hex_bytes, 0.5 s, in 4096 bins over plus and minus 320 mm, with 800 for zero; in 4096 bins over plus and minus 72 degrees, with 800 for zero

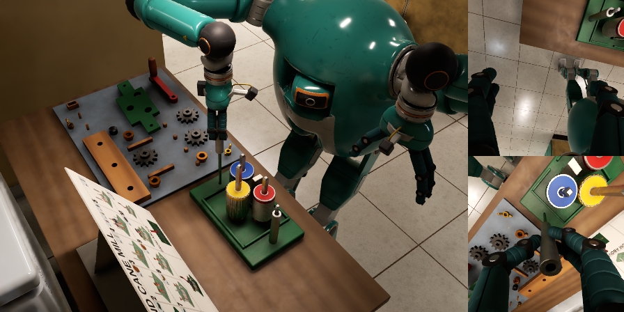R -20 716 759, 2 100 -4, -13 -4 -99, 8, tips 0 -14 145, 12 10 146, -12 13 146. L 300 622 556, 0 100 0, -70 0 71, 126, tips 0 75 145, 12 -74 147, -12 -74 147. Base. Camera 928, 1 73 69, 100 -2 0

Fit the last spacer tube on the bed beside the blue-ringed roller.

8017F18CD800800800FFF800800800800800800800800800800800800800800800000800800800800800800800800800800800800
